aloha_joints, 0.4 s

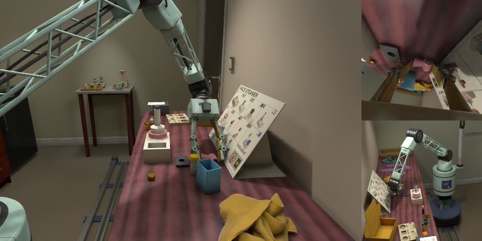R joints 45 52 89 -32 76 147, 409 -617 34, -71 -2 -70, 9 -99 -6, 80. Torso joints 21. Base. Camera -388 -441 423, 95 -8 -29, -8 -100 0
[0.778, 0.912, 1.557, -0.559, 1.326, 2.572, 0.46, 0.021, 0.000, 0.000, 0.000]

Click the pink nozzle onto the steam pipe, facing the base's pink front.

[0.778, 0.912, 1.557, -0.559, 1.326, 2.573, 0.16, 0.021, 0.000, 0.000, 0.000]
